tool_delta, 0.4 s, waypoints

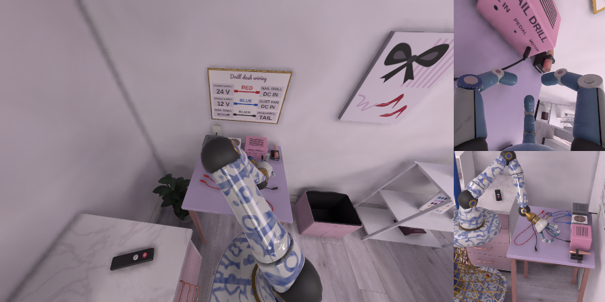R 221 674 550, 35 51 78, 89 -44 -11, 41, tips 0 -29 133, 25 14 133, -25 14 133. Base. Head 4 46. Camera 743, 0 72 70, 100 0 0

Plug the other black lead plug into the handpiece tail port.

R468514461490455525499t500500500i500500500m500500500 B500500500
